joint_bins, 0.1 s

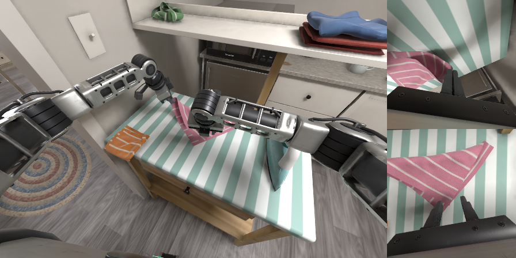R joints 66 10 -82 90 42 -90 80, 482 17 934, 40 -4 -91, -5 -100 2, 43. L joints 64 33 -63 72 64 -68 -30, 620 188 954, 39 -22 -90, 84 49 25, 2. Torso joints 483. Base. Head 9 49. Camera 117 12 1353, 65 10 -75, 15 -99 0

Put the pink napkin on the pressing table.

131 131 124 128 134 135 118 99 128 128 128 128 128 128 128 0 128 128 128 128 128 128
